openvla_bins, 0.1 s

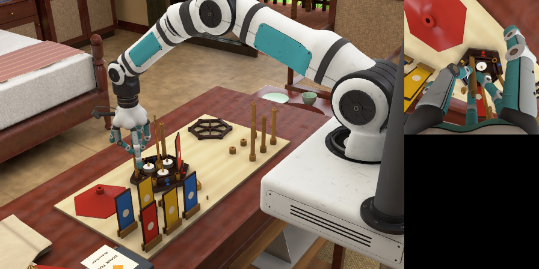R -203 42 1471, 4 86 50, 83 -31 47, 8, tips 0 -11 146, 90 -29 145, 8 11 146, -7 10 147, -89 -29 145. Base. Camera 875, -4 -87 -49

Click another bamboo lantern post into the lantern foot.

128 131 130 128 128 128 9 128 128 128 128 128 128 128 127 127 128 128 128 128 128 128 128 128 128
